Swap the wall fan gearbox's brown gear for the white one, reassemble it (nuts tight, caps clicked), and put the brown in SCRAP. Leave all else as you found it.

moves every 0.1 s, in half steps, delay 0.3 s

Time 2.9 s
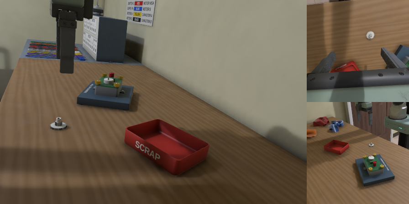C518 R459525362500600500460500592110e396420317

hold
R502498511500510500500
R505494529500524500476
R508494556500544500500
R514498583500560500500
R518502601500570500500
R517504605500572500500
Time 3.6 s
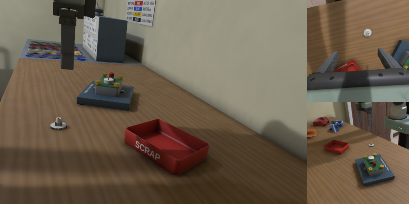C518 R460524366500600500469500595095e397420319

R517506603500572500500
R517508603501572498500
R517512605501572498500
R517514605501572498500
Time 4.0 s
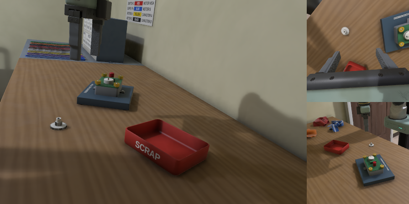C518 R463524386500600500520500598086e403427332

R519516604502572501500
R517518603503572499500
R517522603501572498500
R517524603500572500500
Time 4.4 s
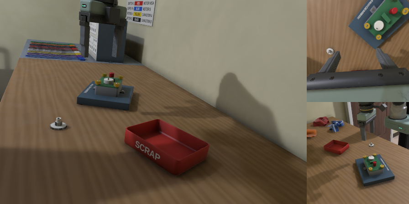C518 R468527413500600499574501567086e408438349

R517524586500562500500
R511522559501546498500
R506512532503528499500
R502504513
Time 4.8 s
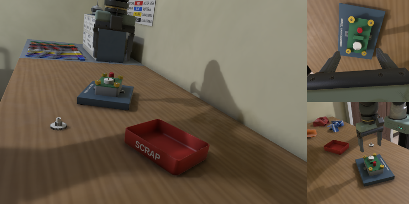C518 R471532436499600499598501519086e412459366

hold
hold
R495536479501500498500
R490568463501502498500
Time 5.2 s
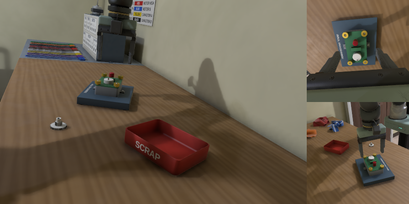C518 R472534442500600500600500501086e415471372

R490562473
R498548493
R500540500
R501538498
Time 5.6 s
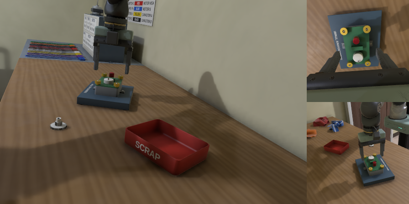C518 R471543437500600500600500500086e413466371

R500532500
R500524500
R500512500
hold
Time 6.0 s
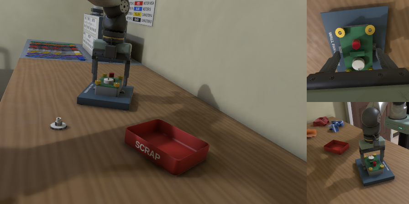C518 R471553437500600500600500501086e413467371

hold
R500500500500500500460
R500500500500500500460
R500500500500500500460
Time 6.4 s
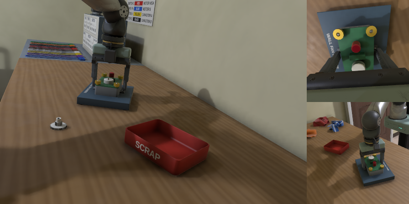C518 R471555437500600500600500501086e413469372

R500500500500500500490
R500500500500500500490
R500500500500500500490
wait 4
R496500499
R492500497
R481500493
R470500490
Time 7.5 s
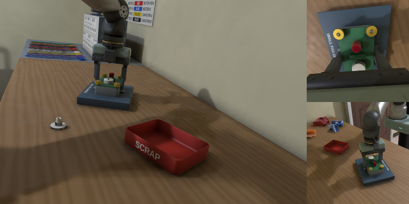C518 R470555437500600500600500501070e413469372

R458500486
R448500484
R444500485
R446500490
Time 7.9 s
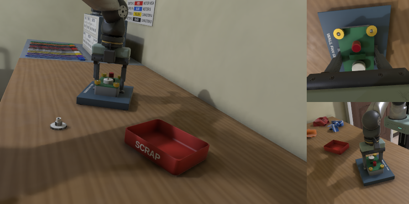C518 R470555436501600502600499500070e412466371

R455498495
R465498497
hold
hold
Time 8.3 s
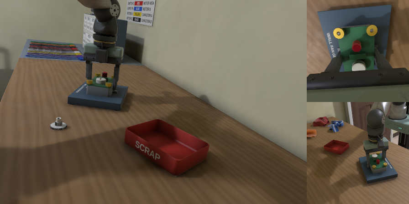C518 R464555434501600501600499499070e409461370

R485500499497498501516
R496500499
R502500501
R507498498
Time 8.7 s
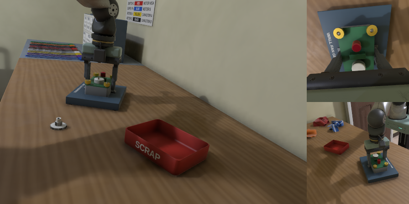C518 R464555434501600501600499499070e408461370

R503488499
R500472500
R500450500
R499434502
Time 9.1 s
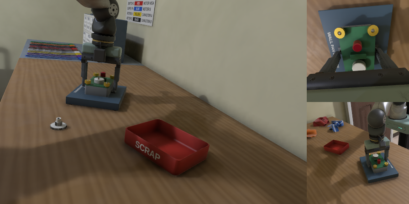C518 R463554434500600500600500500086e408461371

R501452509
R501482515500500500460
R502496526500502500460
R501498534500502500465
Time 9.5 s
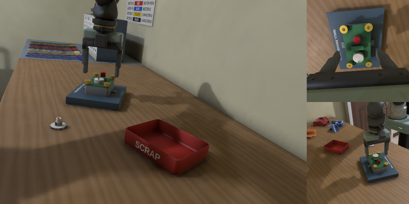C518 R464543434500600500600500500086e407458369

R500502532500502500500
R500504519
R501502509
hold
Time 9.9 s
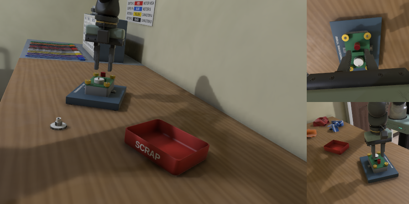C518 R464542440500600500600500499030e408462371

hold
hold
R500516500
R498530499
R498526499
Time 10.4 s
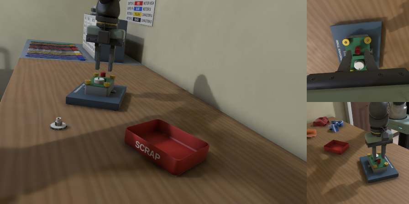C518 R464542442500600500600500499030e409465373

R500514500
R500508500
hold
R500500500
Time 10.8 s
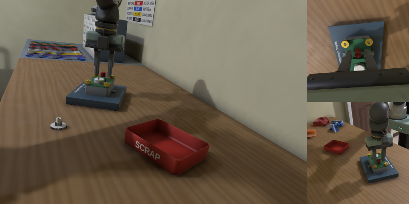C518 R464547442500600500600500499030e409466373

R500500500500500500470
hold
hold
hold
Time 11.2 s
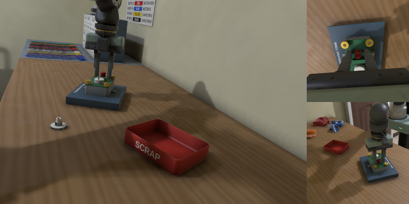C518 R464548442500600500600500499030e409466373

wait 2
R502488501
R502474501
R500468500
R499474497
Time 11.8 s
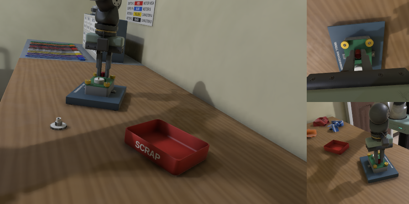C518 R464548442500600500600500499015e409466373

R499478485
R497480465
R495484441
R494488420
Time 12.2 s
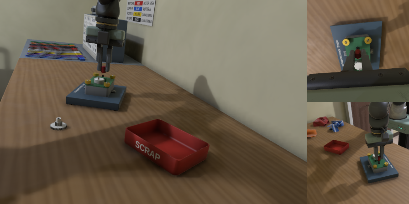C518 R464543442500600500600500499015e408464372

R493492409
R494502407
R494530407497500501500
R495554411
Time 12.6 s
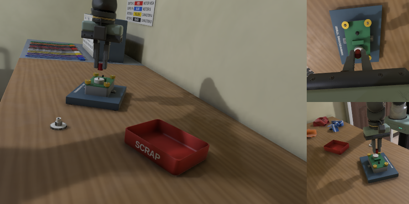C518 R463539429501600501600499499015e405451365

R497558435
R497550459
R498546480
R500544494
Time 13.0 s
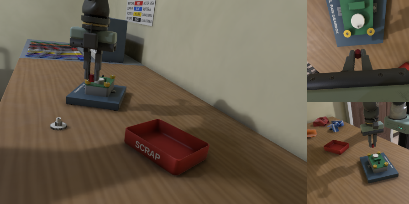C518 R462545409500600500600500499015e403441356

R500544500
R500542500
R500530500
R499516502
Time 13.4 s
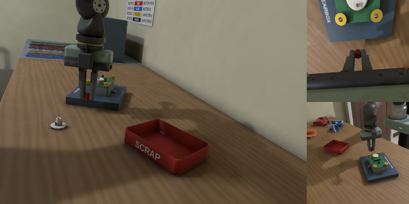C518 R462556403500600500600500499015e405443357

hold
hold
R500502500500500500516
hold
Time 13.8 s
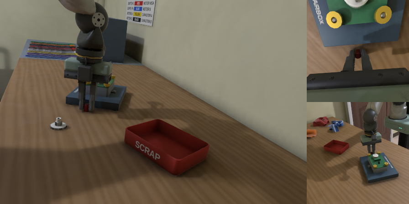C518 R462562403500600500600500499015e407446359

hold
hold
R500496500
R500486500
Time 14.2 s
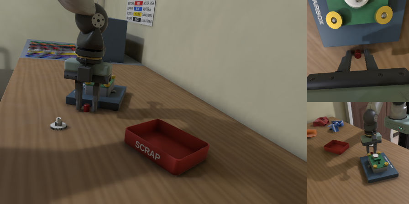C518 R461563403500600500600500499031e407446359

R500472500
R500446500e491474478
R499426502
R502434513
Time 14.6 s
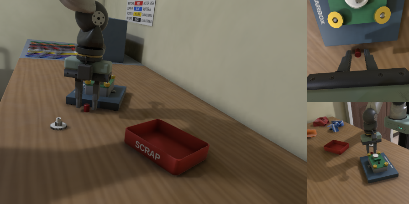C518 R461560403500600500600500499031e407446359

R502452530500500500513
R504460554
R507464572
R508482581
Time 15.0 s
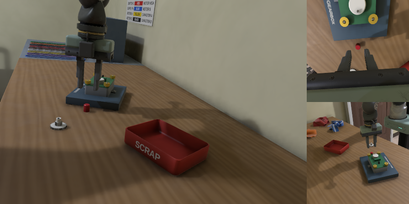C518 R462547405500600500600500499031e404440354

R509500579
R506512561
R504514537
R502508518
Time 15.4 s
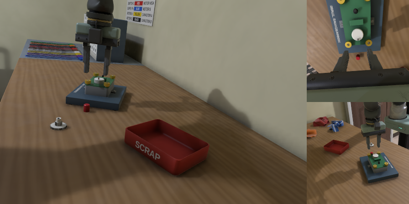C518 R463541421500600500600500499044e404446360

hold
hold
hold
R500518500
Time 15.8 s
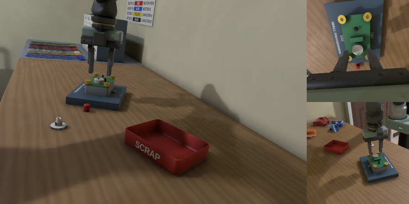C518 R464543429500600500600500499044e406453366

R500534500
R500530500
R500516500
R500508500
hold
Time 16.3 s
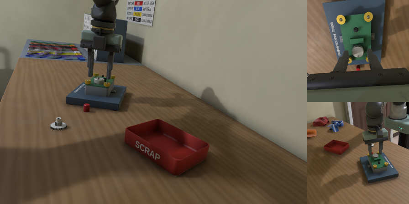C518 R464547429500600500600500499044e407455367

hold
R500500500500500500460
R500500500500500500460
R500500500500500500462
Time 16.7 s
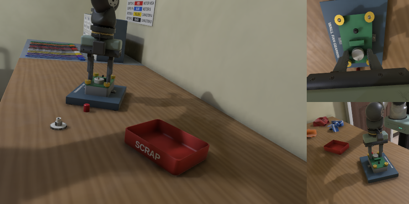C518 R464549429500600500600500499044e407455367

hold
hold
hold
R500486500
R500474500
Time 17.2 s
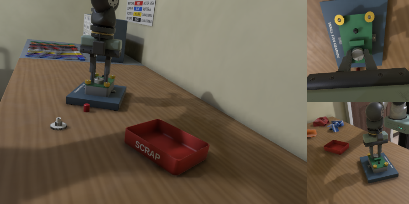C518 R464549429500600500600500499029e407455367

R500474500
R501476498
R500482487
R500492475
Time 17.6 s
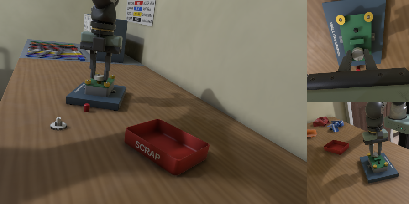C518 R464546429500600500600500499029e407454367

R499500455
R499504442
R501508449
R498516468
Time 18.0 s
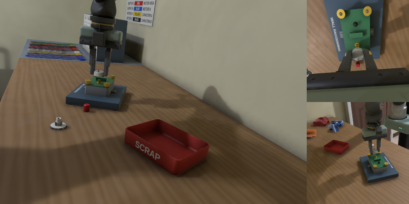C518 R464543424500600500600500499029e406451364

R499530485
R499544496
R500552500
R500548500
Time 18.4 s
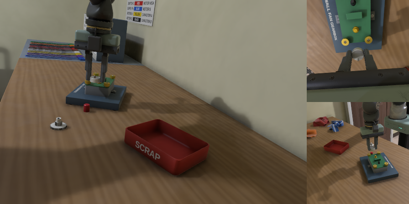C518 R464546415500600500600500499029e405445359

R500532500
R500518500
hold
hold
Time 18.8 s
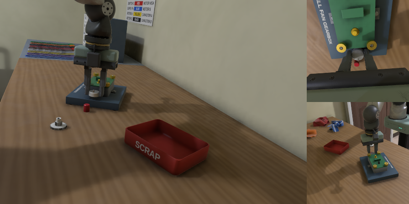C518 R464556415500600500600500499029e407449362

R500502500500500500515
hold
hold
hold
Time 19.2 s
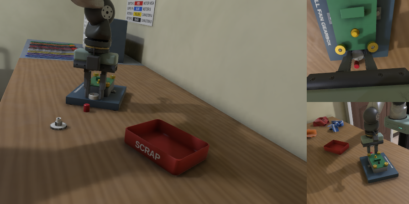C518 R464557415500600500600500499030e407450363

R500498500
R500486500
R500472500
R500448500
R499432502
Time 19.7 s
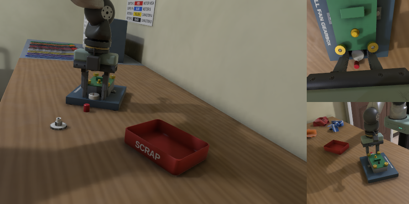C518 R463557415500600500600500499044e407450363

R496450507500506500500
R487480514500512500484
R476494526500516500500
R472496533500520500500
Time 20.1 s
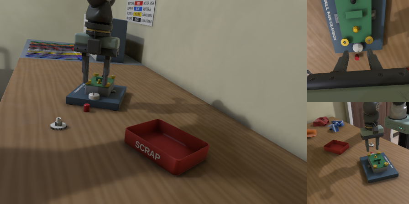C518 R463545415500600500600500498044e405446360

R476502528500518500500
R483506518500514500500
R493504508
hold
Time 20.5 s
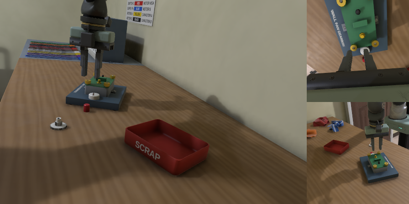C518 R458544421500600500599500485028e401446362

hold
hold
R500514500
R500524500
R500522500
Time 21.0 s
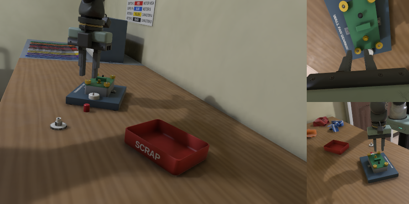C518 R457544422500600500598500480028e400446363

R500514500500500500473
R500508500
hold
hold
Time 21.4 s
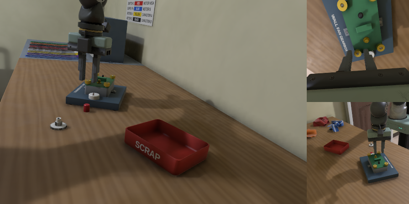C518 R457548422500600500598500480028e401448364

R500502500500492500500
R500504500500452500500
R500504500500406500500
R500502500499386502500
